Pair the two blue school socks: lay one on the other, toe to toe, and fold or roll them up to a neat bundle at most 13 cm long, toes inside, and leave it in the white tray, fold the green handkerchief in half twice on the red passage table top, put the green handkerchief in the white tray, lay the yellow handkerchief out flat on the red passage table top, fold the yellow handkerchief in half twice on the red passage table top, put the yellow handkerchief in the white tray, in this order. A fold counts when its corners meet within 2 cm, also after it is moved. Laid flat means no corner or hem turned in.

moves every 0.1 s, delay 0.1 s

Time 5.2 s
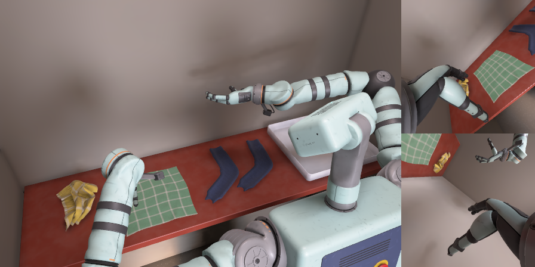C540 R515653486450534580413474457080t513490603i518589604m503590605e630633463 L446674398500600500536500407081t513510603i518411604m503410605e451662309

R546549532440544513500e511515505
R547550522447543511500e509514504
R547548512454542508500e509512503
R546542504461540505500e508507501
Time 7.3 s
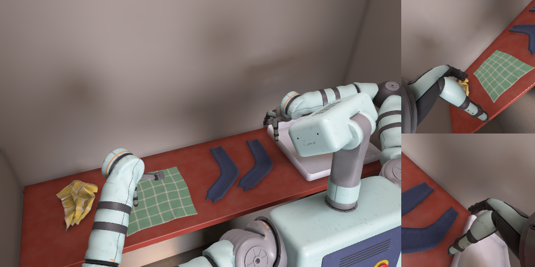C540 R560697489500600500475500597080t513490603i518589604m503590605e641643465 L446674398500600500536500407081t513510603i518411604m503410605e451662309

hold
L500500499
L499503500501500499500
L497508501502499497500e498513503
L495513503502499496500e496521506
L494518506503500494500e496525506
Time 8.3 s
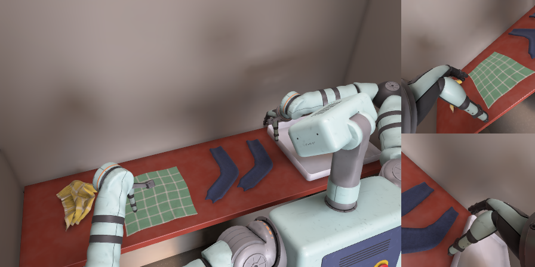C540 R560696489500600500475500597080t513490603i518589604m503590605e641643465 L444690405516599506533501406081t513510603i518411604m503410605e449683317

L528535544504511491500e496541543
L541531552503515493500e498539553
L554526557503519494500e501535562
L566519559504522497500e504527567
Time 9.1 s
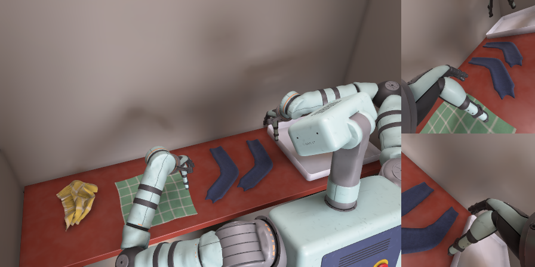C540 R560697489500600500475500597080t513490603i518589604m503590605e641643465 L493711450528596498477505403081t513510603i518411604m503410605e452704371

L576497522505523510500e520487558
L567498513505521511500e520485550
L555499507504518510500e519484541
L543499503504515509500e516485532
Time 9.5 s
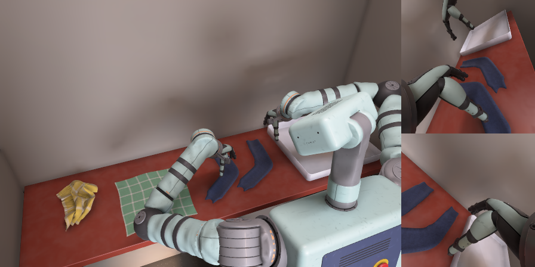C540 R560697489500600500475500597080t513490603i518589604m503590605e641643465 L524712459511599497444503417081t513510603i518411604m503410605e461696394

L531499501503511507500e513488523
L519500499502507505500e509493515
L509499499e504497507
L502498499501501500500
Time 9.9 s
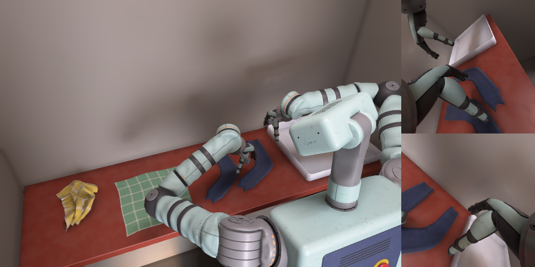C540 R560697489500600500475500597080t513490603i518589604m503590605e641643465 L536712459500600500433500426081t513510603i518411604m503410605e465692401

hold
L500499498500500500500
L500499499
R499501504t500505501i500495501m500495500 L500498499t500495501i500505501m500505500
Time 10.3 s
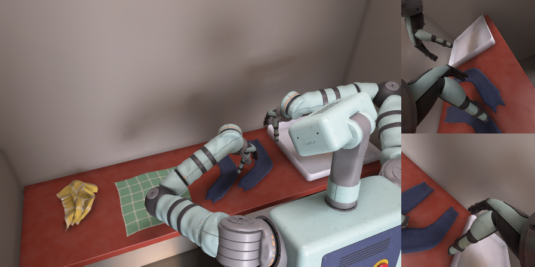C540 R560697489500600500475500597080t513490603i518589604m503590605e641643465 L536712459500600500432500426081t513510603i518411604m503410605e465692401

R495506514t500510501i500490501m500489500 Lt500490501i500510501m500511500
R491512523t500511501i500488501m500488500 Lt500489501i500512501m500512500
R488516531t500513500i500488500m500488500 Lt500487500i500512500m500512500
R487519535t500512500i500489500m500488500 Lt500489500i500511500m500512500
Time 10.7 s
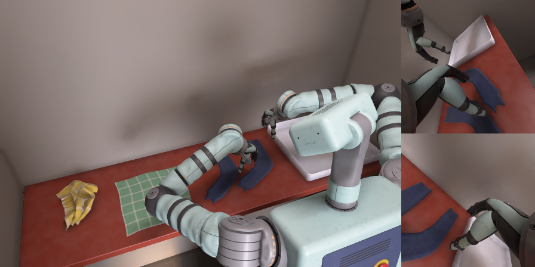C540 R557701497500600499475501597066t513500605i518578606m503579605e637648467 L536712459500600500432500426066t513500605i518422606m504421605e465692401

R487519536t500512500i500489500m500488500 L500498498t500489500i500511500m500512500
R488517532501501500500t500513500i500489500m500488500 Lt500487500i500511500m500512500
R490513526t500503500i500498500m500499500 Lt500497500i500501500m500501500
R493509518t501516497i500490498m500495499 L501498498t501484497i500510498m500505499
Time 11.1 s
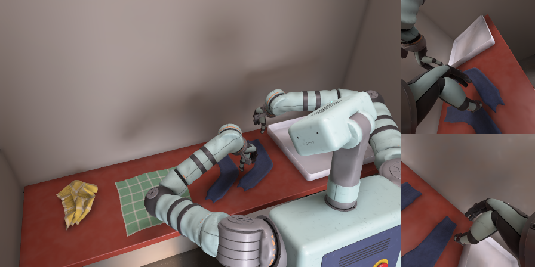C540 R552710513501600499476501597037t513514605i518564606m503565605e628656469 L535712459500600500432500426038t513486605i518436606m504436605e464692401

R497503508t500501500i500496500m500496500 Lt500499500i500505500m500504500
Rt500503500i500496500 Lt500497500
Rt500504500i500497500m500498500 Lt500496500i500503500m500502500
Rt502521494i500486496m500494498 Lt502478494i500514496m500507498
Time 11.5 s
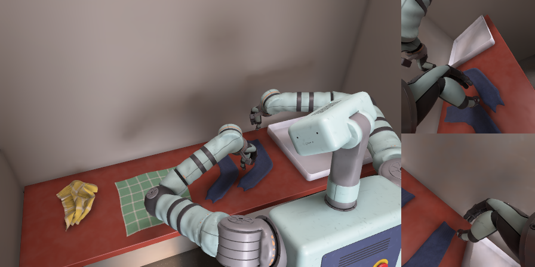C540 R550712516500600500476500597028t513519604i518560605m504561605e627657469 L536712459500600500432500426029t513482604i518441605m504439605e464692401

Rt500502500i500498500m500499500 Lt499500500i500499500m500501500
Rt499494501i500504501 Lt499506501
R499498499 L500497498
hold
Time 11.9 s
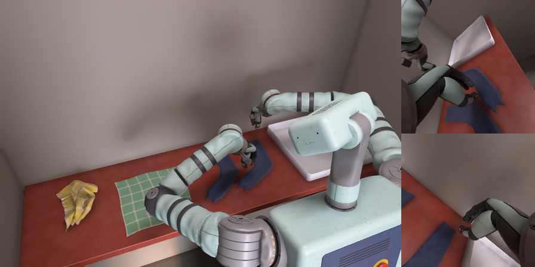C540 R550712517500600500476500597021t513524604i518557605m504559605e626657469 L536712459500600500432500426023t513477604i518442605m504441605e464692401

hold
hold
R502511499 L501511500
R503524500 L501525500
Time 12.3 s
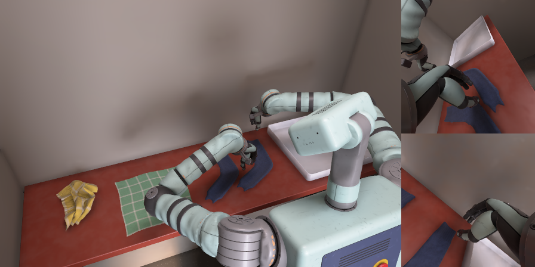C540 R550714516500600500476500597027t512520604i518559605m504560605e626659469 L536714459500600500432500426028t512481604i518440605m504440605e464693400

R503533501 L501534500
R503537500500499500500 L501537500
R502535500 L501534499
R502529500 L500529499e508522489
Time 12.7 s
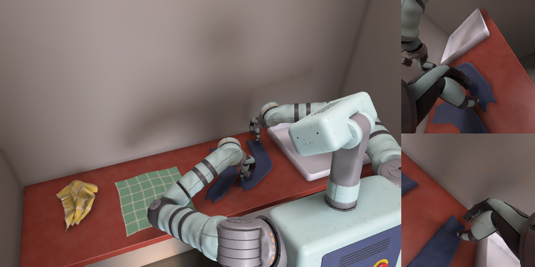C540 R551730517500600500475501597027t512520604i518559605m504560605e626668470 L536730459500600500432500426028t512481604i518440605m504440605e466703396

R501522498 L500522499
R501514498 L501515498
R501507499 L501507499500500500500
L500502499
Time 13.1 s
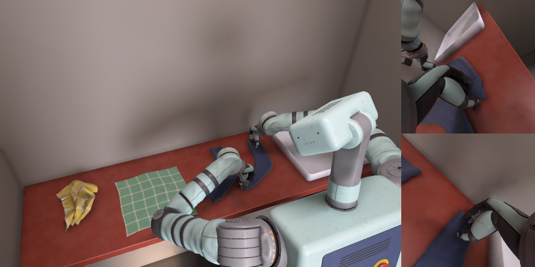C540 R551736517500600500475500597027t512520604i518559605m504560605e625672469 L536736459500600500432500426028t512481604i517441605m504441605e468708393

hold
Rt501499500
Rt500502500i500498500m500498500 Lt500497500i500502500m500502500
Rt500504500i500496500m500496500 Lt500495500i500504500m500504500
Rm500496500
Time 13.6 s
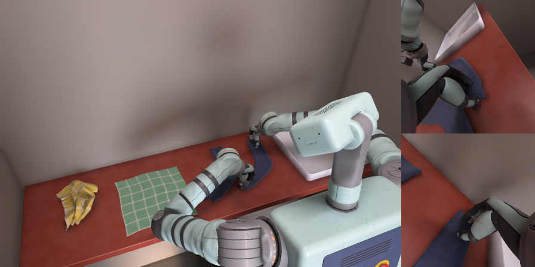C540 R551736517500600500475500597025t512520604i518558605m504558605e625672469 L536736459501600500432501426025t512479604i517441605m504442605e468708393

Rt500504500i500495500m500496500 Lt500496500i500504500m500504500
Rt500504500i500495500m500496500 Lt500496500i500504500m500504500
Rt500504500m500496500 Li500504500m500504500
Rt500504500i500495500m500496500 Lt500496500i500505500m500504500
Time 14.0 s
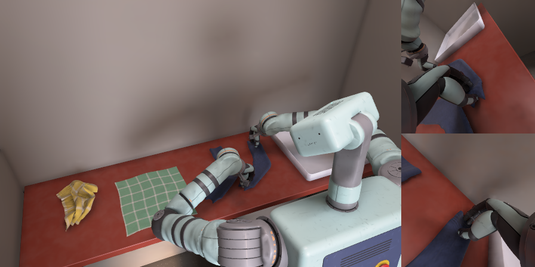C540 R551736517500600500475500597017t512524604i518554605m504553605e625672469 L536736459501600500432501426016t513474604i517445605m504447605e468709393

Rt500504500i500495500m500496500 Lt500496500m500504500
Rt500505500i500495500m500496500 Lt500496500i500505500m500504500
Rt500505500i500495500m500496500 Lt500496500i500505500m500504500
Rt500505500i500495500m500496501 Lt500496500i500505500m500504500
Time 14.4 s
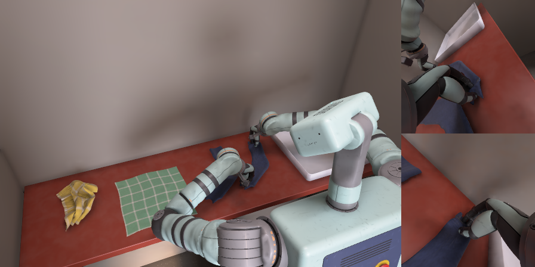C540 R551736517500600500475500597008t512527605i518549605m504549605e625672469 L536736459501600500432501426007t513470604i517449605m504451605e468708393

Rt500506500i500495500m500496501 Lt500496500i500505500m500504500
Rt500506500i500495500m500495500 Lt500496500i501506500m500504500
Rt500507500i500494500m500495500 Lt500495500i501500500m500505500
Rt500503499i500494499m500495500 Lt500495500m500505500
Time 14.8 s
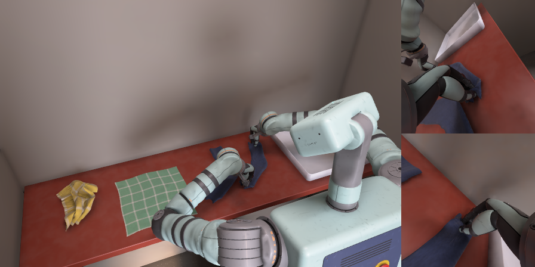C540 R551736517500600500475500597001t512530606i518544606m504544606e625672469 L536736459501600500432501426000t513467605i518453606m504455605e468708393

Ri500494498m500495500 Lt500494500m500505500
Rt501510498m500498499 Lt500493499i500502500m500501500
Rt501517495i499492497m500497498 Lt501490496i499506498m500503498
Rt502523492i498489495m500496497 Lt501482493i499512496m500506497
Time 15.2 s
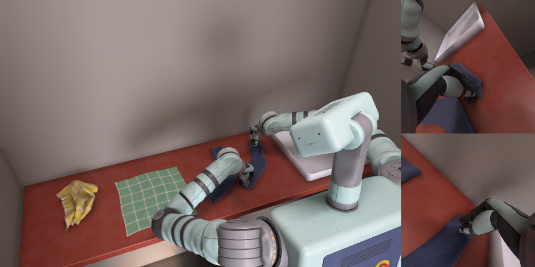C540 R551736517500600500475500597000t512530606i518542606m503542606e625672469 L536736459500600500432500426000t513465606i518453606m503456606e468708393

Rt503523491i498488495 Lt502479492i499514495m501508497
R501502500m501495497 L500501500m501508497
R501494500 L500493499
R501483500e501488501 L500482499
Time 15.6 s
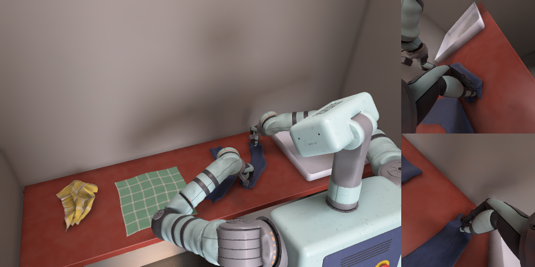C540 R551736517500600500475501597000t512531606i519542605m504542605e625671469 L536735459500600500432500426000t513465606i519454606m504457606e468708393

R500469499t502523491m500494497 L500469499i498513495
R501461498 L501462498t501478492
R501460497 L501461497
R501466498i497488495 L500466498m500508496
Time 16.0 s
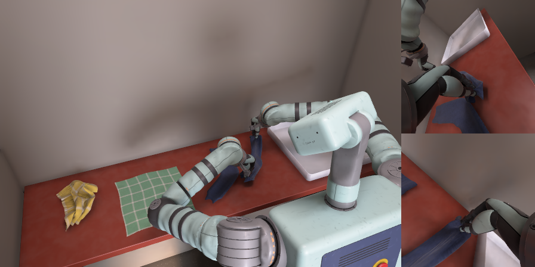C540 R552721517500600500475500597000t512531606i519541605m503541605e627662470 L536721459500600500432500426000t513465606i518454606m504457606e465698398

R500480499 L500480500i498514494
hold
Ri495492496
hold
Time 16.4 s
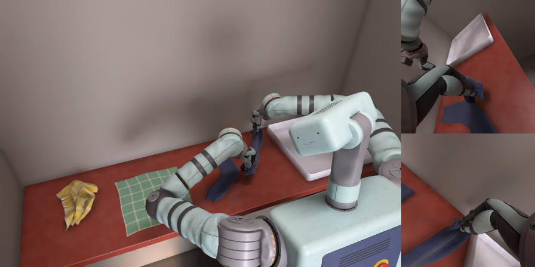C540 R551716517500600500475500597000t511532605i521538604m503542605e627660469 L536716459500600500432500426000t512465606i516454606m502458606e465695400

R500498499
hold
hold
hold
R488501492500498500500 L491500491500498500500
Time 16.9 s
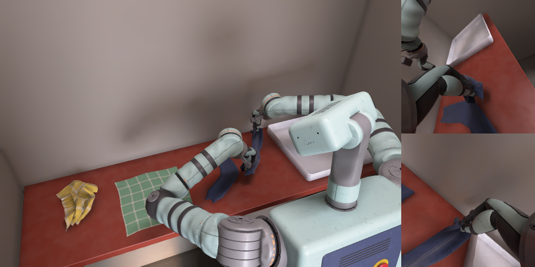C540 R551716517500600500475500597000t511532605i520538604m503542605e627660469 L536716459500600500432500426000t512465606i516454606m502458606e465695400

R475502485500496500500 L482502482500496500500
R466502480501495500500 L476503476500495500500e482505473
R461503477501495500500 L472504474500495500500
R460505478500495500500 L470508476500495500500
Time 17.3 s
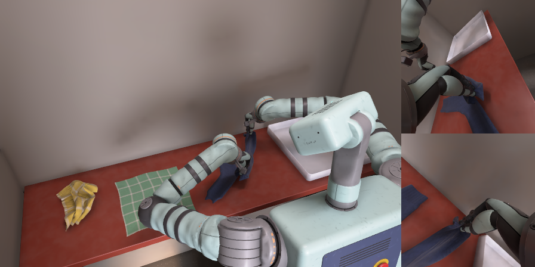C540 R539717511500600500470500595000t511532605i520538604m503542605e617662469 L527717452500600500437500422000t512465606i516454606m502458606e457696388

R461508480500495500500 L470514480499495500500
R463516485500495501500e464512492 L471520488499495500500
R466523492500495501500 L473524494500495501500
R471526497500496500500 L477525498500496501500
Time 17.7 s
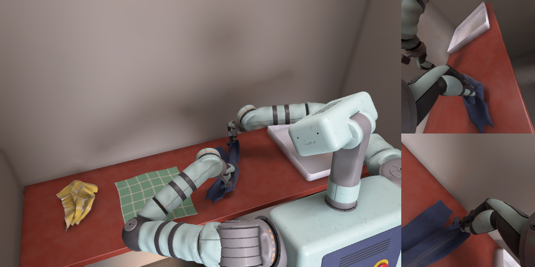C540 R522724503501600500462500593000t511532605i520538604m503542605e601667465 L514725444501600500443500418000t512465606i516454606m502458606e451699373

R477527500 L482522500
R483522501 L486517501
R489515500 L490512500
R495507500501500501500 L496505500
